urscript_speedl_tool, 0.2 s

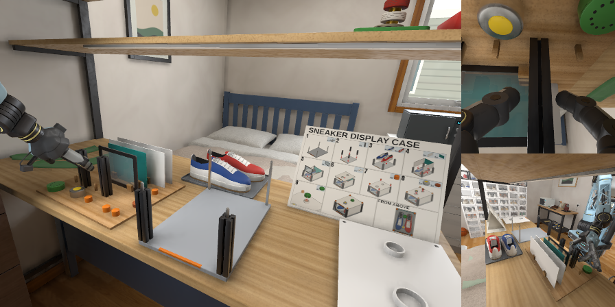R -511 322 772, 27 73 63, -90 -5 43, 43, tips 0 -34 176, 30 124 157, 0 32 178, -30 123 159. Base. Camera 421, 2 31 95, 100 -6 0

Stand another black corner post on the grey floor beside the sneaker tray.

speedl(in_tool([-0.002, 0.002, 0.000, 0.00, 0.00, 0.00]), a=5)
rq_move(191)
set_thumb([0.000, 0.021, -0.001])
set_index([0.000, 0.000, 0.000])
set_middle([0.000, -0.016, 0.000])
set_ring([0.000, -0.006, 0.002])
set_base([0.000, 0.000, 0.00])
